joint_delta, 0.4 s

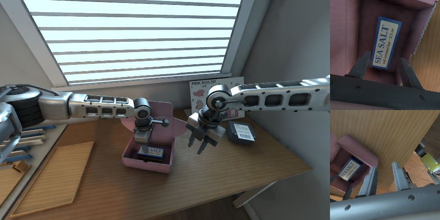R joints 104 37 -110 112 -77 68 -71, 384 -94 186, -7 16 -99, -64 -76 -8, 30. L joints 89 31 -106 98 87 -73 -28, 438 103 110, 0 -2 -100, -99 11 -1, 57. Torso joints 438. Base. Camera 127 5 546, 80 5 -59, 6 -100 0

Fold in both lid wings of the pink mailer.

R510548510467563451710500 L542668535532592490342486 T501 B500500500
